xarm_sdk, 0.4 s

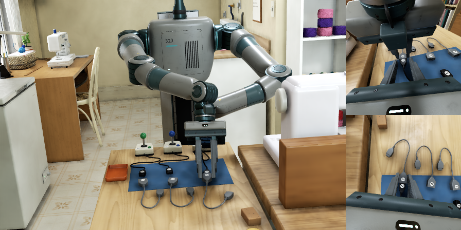R 869 13 34, 40 -5 -92, -13 -99 0, 29. L 825 18 36, 88 -11 -47, -12 -99 1, 40. Camera 2078 -112 587, -96 2 -28, 4 100 -6
right.set_servo_cartesian([868.6, 12.9, 34.0, -179.9, -23.6, -7.4])
right.set_gripper_position(192)
left.set_servo_cartesian([824.6, 17.9, 36.5, 178.9, -62.1, -5.8])
left.set_gripper_position(265)

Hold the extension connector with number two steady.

right.set_servo_cartesian([878.4, 14.4, 26.6, -180.0, -26.6, -1.8])
right.set_gripper_position(0)
left.set_servo_cartesian([792.0, 27.3, 69.4, 179.0, -62.2, -6.0])
left.set_gripper_position(464)
